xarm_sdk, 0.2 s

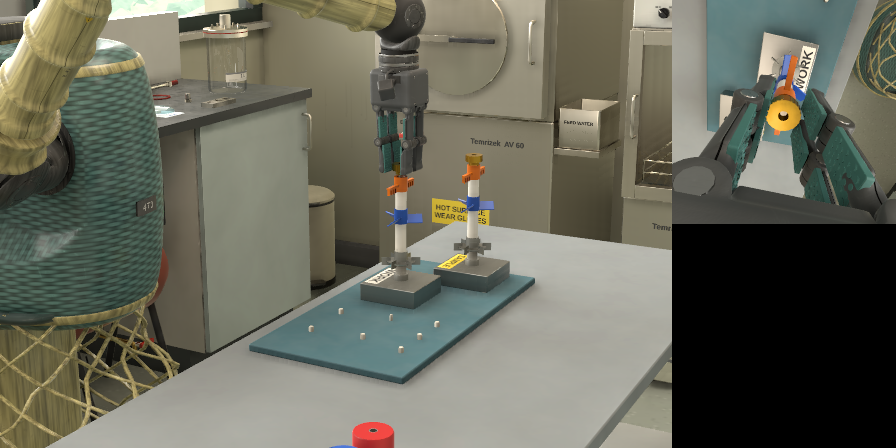R 688 13 244, 2 0 -100, -98 20 -2, 27. Camera 1335 -1635 627, -41 87 -27, 91 42 -1
arm.set_servo_cartesian([688.2, 12.9, 244.0, -178.9, 0.4, -101.3])
arm.set_gripper_position(203)

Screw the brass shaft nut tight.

arm.set_servo_cartesian([687.4, 12.1, 244.4, -178.8, 0.0, -84.8])
arm.set_gripper_position(290)
